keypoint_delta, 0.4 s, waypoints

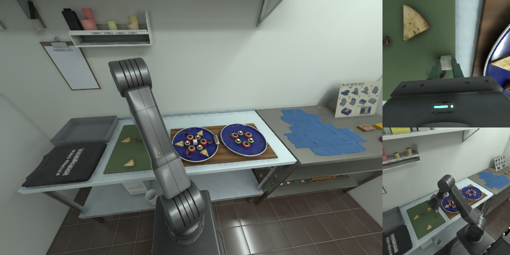R -229 681 587, 0 100 0, 99 0 12, 26. Base. Head -7 42. Camera 718, 0 67 74, 100 0 0

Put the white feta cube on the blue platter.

R517451501504499501495499500 B500500500 E501500
